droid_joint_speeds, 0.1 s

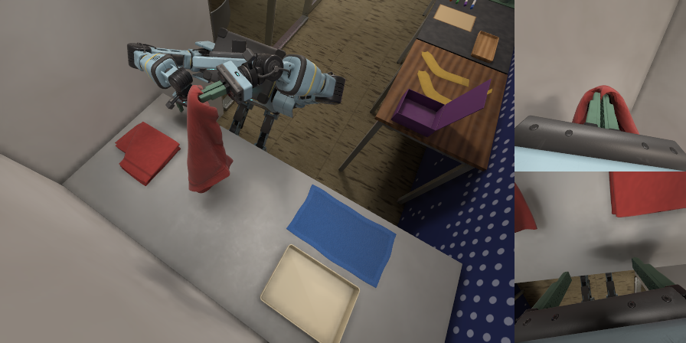R joints 155 34 -87 111 -60 99 -100, 416 -119 1016, 0 0 -100, 0 -100 0, 110. L joints 8 145 73 79 102 -34 30, 593 137 1431, 87 -50 0, -50 -87 0, 3. Torso joints 278. Base. Camera 929 448 1907, -40 -16 -90, -45 89 4

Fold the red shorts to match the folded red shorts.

[0.00, 0.00, 0.00, 0.00, 0.00, 0.00, 0.00, 0.00, 0.00, 0.00, 0.00, 0.00, 0.00, 0.00, 0.00, 1.00, 0.000, 0.000, 0.000, 0.00]
